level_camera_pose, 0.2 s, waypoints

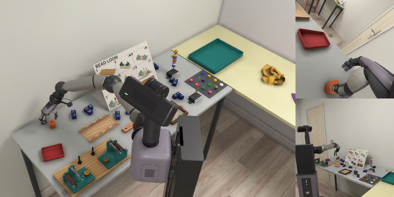R -444 1330 1213, 0 100 -1, -79 0 -61, 50, tips 12 8 104, 20 70 105, 5 70 105, -8 34 55. Base. Camera 2210, 4 68 73, 100 -7 0
R389833553500600499421500439050t500500500i500500500m500500500r500500500 B500500500

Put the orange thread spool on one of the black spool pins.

R388836559500600500418500443050
